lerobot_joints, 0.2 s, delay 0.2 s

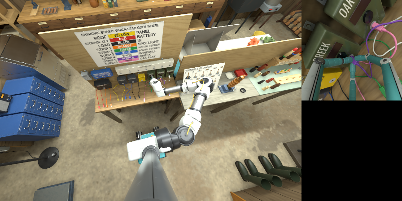R joints 93 49 -125 120 21 -61 -80, 659 -181 85, 71 -2 -70, -70 -3 -71, 7, tips 0 -3 196, 11 9 198, -9 9 197. Torso joints 424. Base. Camera 36 -21 1044, 37 -9 -93, -24 -97 0
{"j1.pos": 92.7, "j2.pos": 48.7, "j3.pos": -124.7, "j4.pos": 119.8, "j5.pos": 21.0, "j6.pos": -61.2, "j7.pos": -79.6, "grip.pos": 4, "thumb_x.pos": 0.0, "thumb_y.pos": -2.9, "thumb_z.pos": 196.0, "index_x.pos": 10.5, "index_y.pos": 9.0, "index_z.pos": 197.7, "middle_x.pos": -9.0, "middle_y.pos": 8.7, "middle_z.pos": 197.4, "t1.pos": 423.8, "forward.pos": 0.0, "left.pos": 0.0, "turn_left.pos": 0.0}

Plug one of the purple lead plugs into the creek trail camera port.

{"j1.pos": 92.4, "j2.pos": 49.0, "j3.pos": -124.6, "j4.pos": 120.4, "j5.pos": 19.9, "j6.pos": -61.8, "j7.pos": -79.1, "grip.pos": 7, "thumb_x.pos": 0.0, "thumb_y.pos": -6.1, "thumb_z.pos": 196.0, "index_x.pos": 13.1, "index_y.pos": 10.3, "index_z.pos": 198.1, "middle_x.pos": -11.9, "middle_y.pos": 9.9, "middle_z.pos": 197.9, "t1.pos": 423.8, "forward.pos": 0.1, "left.pos": 0.1, "turn_left.pos": 0.0}
